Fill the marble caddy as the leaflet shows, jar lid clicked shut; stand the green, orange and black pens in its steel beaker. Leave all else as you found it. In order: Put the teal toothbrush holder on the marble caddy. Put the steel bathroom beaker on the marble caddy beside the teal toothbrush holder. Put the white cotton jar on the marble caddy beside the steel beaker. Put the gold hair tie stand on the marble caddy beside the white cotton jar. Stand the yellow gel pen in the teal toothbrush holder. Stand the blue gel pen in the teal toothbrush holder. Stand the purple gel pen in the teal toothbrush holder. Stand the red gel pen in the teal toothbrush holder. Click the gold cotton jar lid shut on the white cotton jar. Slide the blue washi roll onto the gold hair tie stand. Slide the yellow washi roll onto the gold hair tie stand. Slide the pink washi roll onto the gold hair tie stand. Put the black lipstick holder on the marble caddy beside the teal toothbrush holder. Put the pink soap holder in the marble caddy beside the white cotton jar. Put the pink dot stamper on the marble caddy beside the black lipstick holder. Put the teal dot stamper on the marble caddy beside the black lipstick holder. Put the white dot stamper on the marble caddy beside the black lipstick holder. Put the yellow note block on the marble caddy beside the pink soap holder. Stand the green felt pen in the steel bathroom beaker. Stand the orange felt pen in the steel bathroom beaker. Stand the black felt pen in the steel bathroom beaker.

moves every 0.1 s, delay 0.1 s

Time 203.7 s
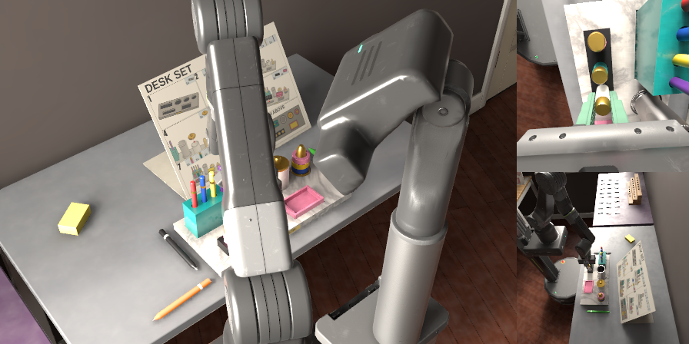C543 R496769506500600500438500579021e487625471

R500505499
R500505499
R500505499
R500504499500500500511
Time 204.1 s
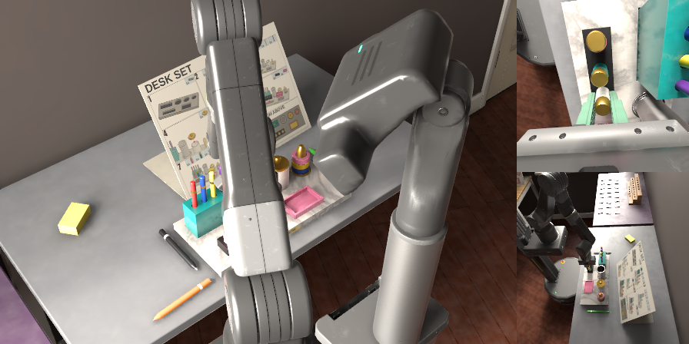C543 R496771506500600500438500579021e487627473

R500502499
hold
hold
hold
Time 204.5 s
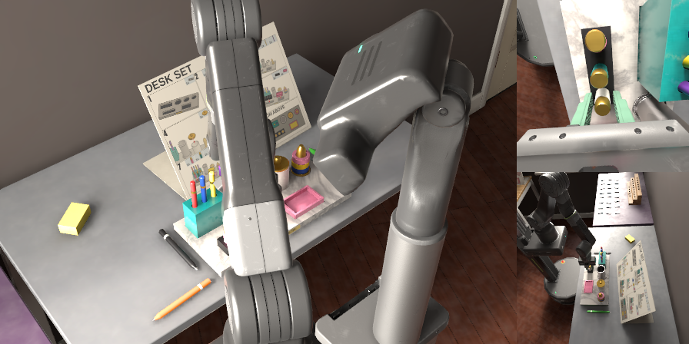C543 R496772506500600500438500579032e486627473

hold
R500492499
R500484499
R499475498
R497469496501499500500
R486471489501497499500
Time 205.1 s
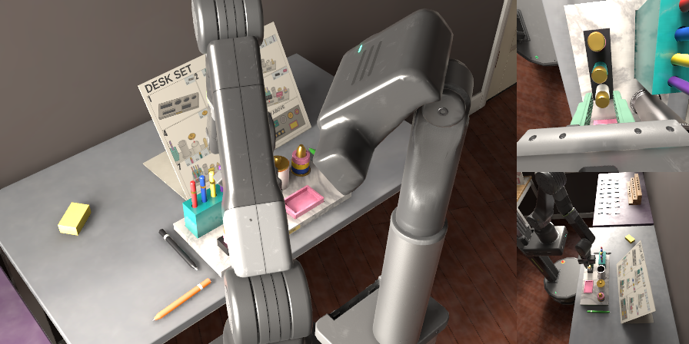C543 R496764506500600500438500578032e488621465

R473477481501494498500
R460483475501491498500
R450487473501489499530
R444492477501489499500
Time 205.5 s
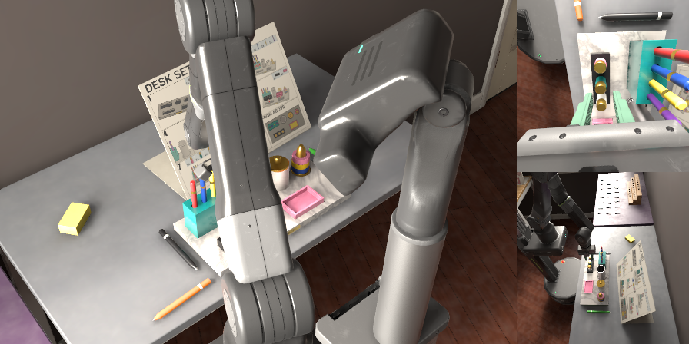C543 R483755498502600502430500571032e479614452

R440497484501489500500
R439503496501489500500
R438506507501490500500
R439509515500490501500
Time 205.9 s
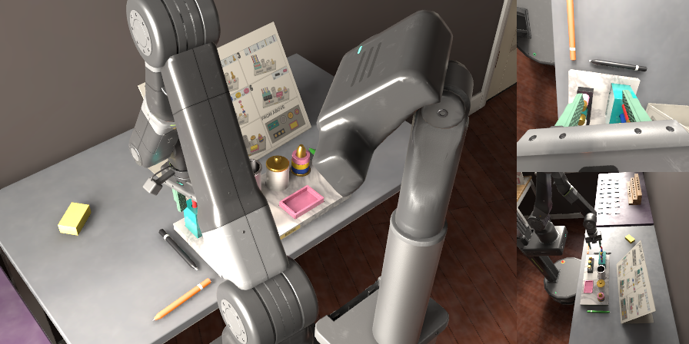C543 R457754494504600504419500559062e465616448

R440510519499490501500
R441510522499491501500
R441510523499491501500
R442510522499490501500
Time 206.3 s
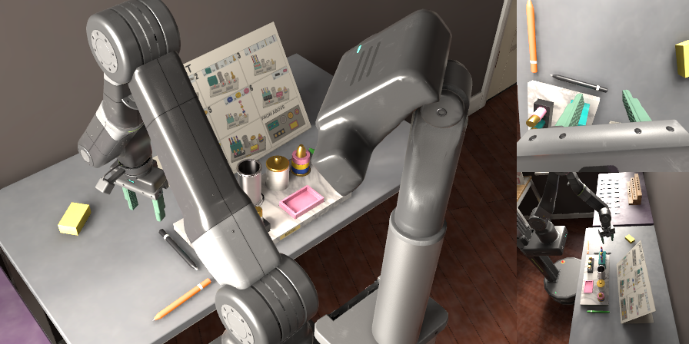C543 R430759502503600504412501547062e451626453

R442511522499489501500
R443510522499490501500
R446510522498490501500
R454508518498491502500
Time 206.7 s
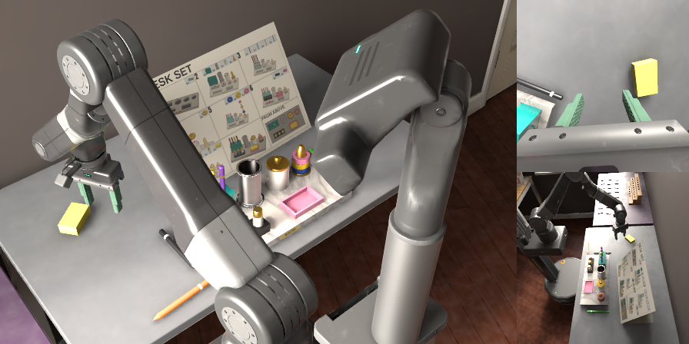C543 R405763512502600502405501532062e438640458

R464506514499493502500
R476504510500495501500
R485502506500497501500
R493500503
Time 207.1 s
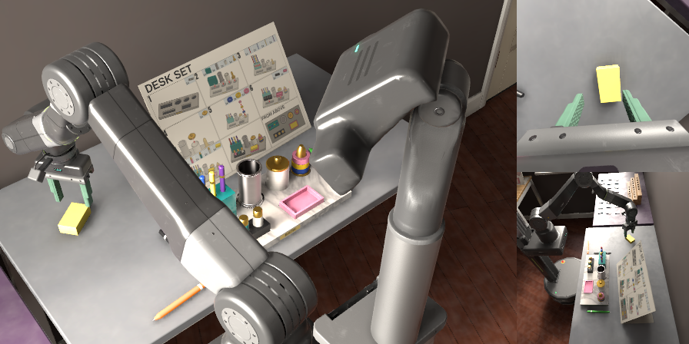C543 R391766518501600500403501523062e432648460

hold
hold
hold
hold
R501500500
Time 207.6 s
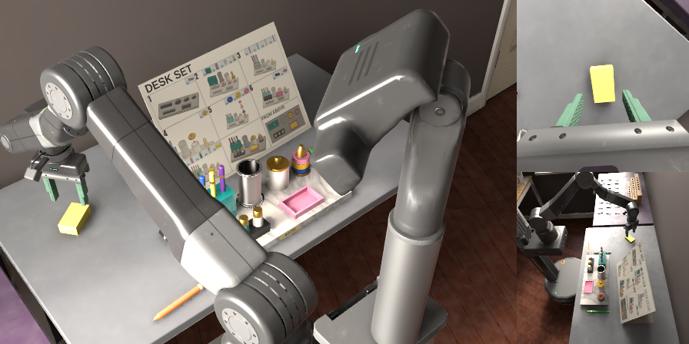C543 R390766518500600500403500523062e432648461

hold
hold
R501499500
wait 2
R501506499
R500514499
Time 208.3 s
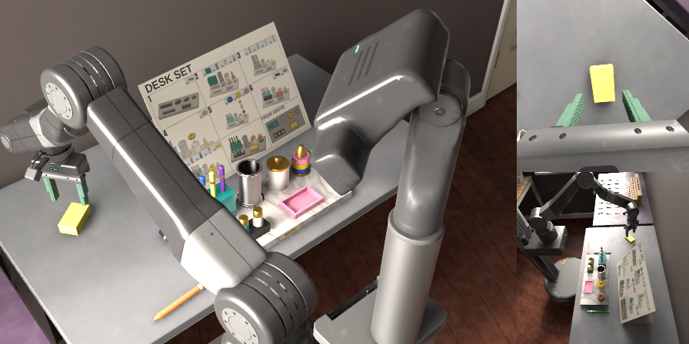C543 R390767519500600500403500523062e431649461

R500522499500499500500
R500525499
R501521498
R501514499501500500460
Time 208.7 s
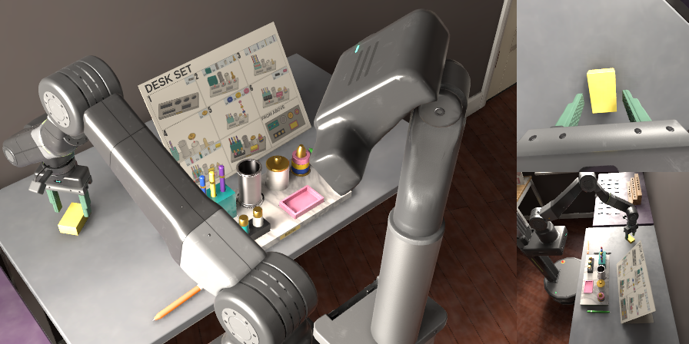C543 R389777518500600500402500522062e429655463

R501508499501500500460
R500503500500500500460
R500500500500500500460
R501500500500500501490
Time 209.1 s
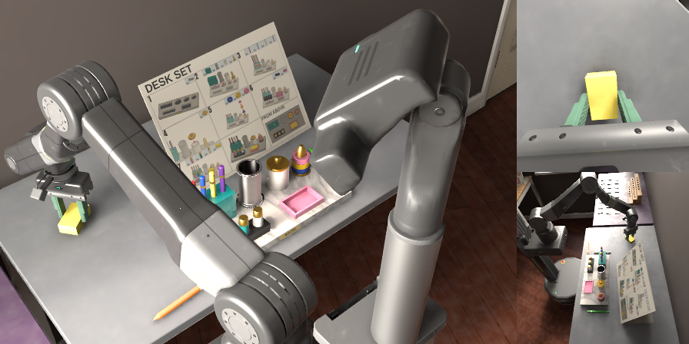C543 R389780518501600500402500522044e428657463

R501500499500500501490
R501500499500500500490
R501500499
hold
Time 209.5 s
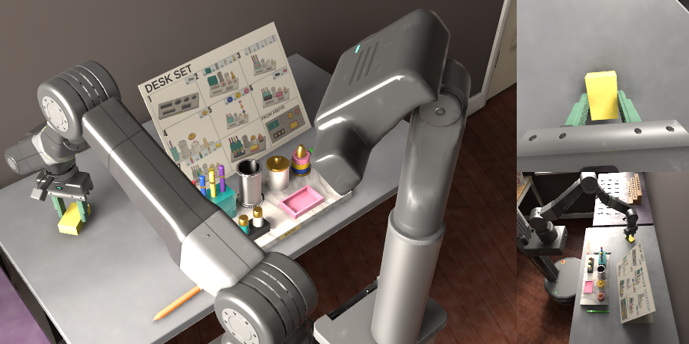C543 R389780518500600500402500522044e428657463

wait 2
R501493500
R504486498
R516482492499502500500
R530482485498504500500
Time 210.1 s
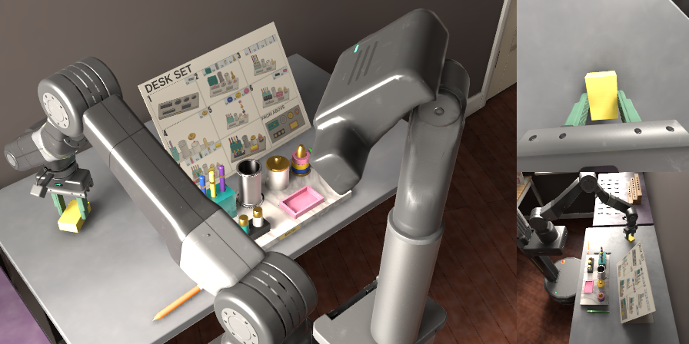C543 R392775517500600500403500523044e430652462

R543480479498505500500
R551477474498506499500
R555476473498507499500
R556477473497507500500
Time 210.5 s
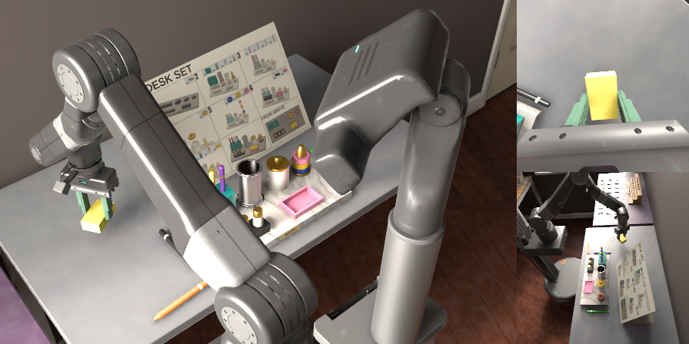C543 R413766507500600497405501531044e442636457

R556477473497507500500
R556477473498507499500
R557478475498507499500
R558478477498507499500
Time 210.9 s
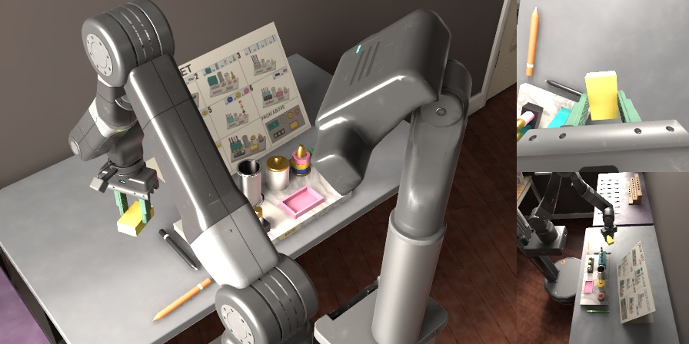C543 R437757495499600494409502541044e457621451

R560479481499508499500
R561481486499509499500
R562485498500509499500
R562489510501509499500
